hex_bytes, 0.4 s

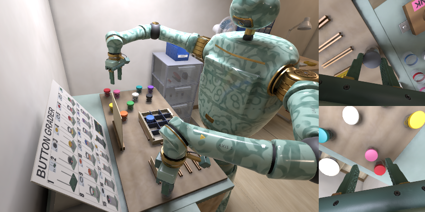R -206 421 873, 0 100 0, -38 0 -93, 58. L 70 491 305, 0 100 0, -38 0 -93, 37. Base. Camera 552, 5 55 83, 100 -9 0

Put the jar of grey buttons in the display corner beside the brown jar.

80080080080080080078F7F87AD648800800800B13800800800
